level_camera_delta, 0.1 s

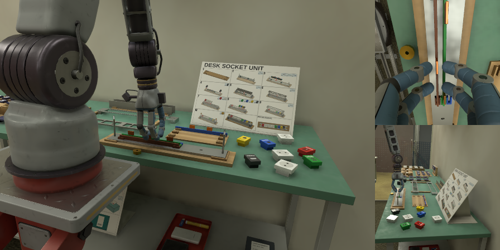R -98 269 739, 11 99 1, 29 -4 96, 13, tips 18 -15 146, 18 15 147, -18 14 147, -18 -14 146. Base. Camera 322, 1 30 95, 100 -4 0

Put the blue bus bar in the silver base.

R500495501500500500499i500500500m500500500r500500500
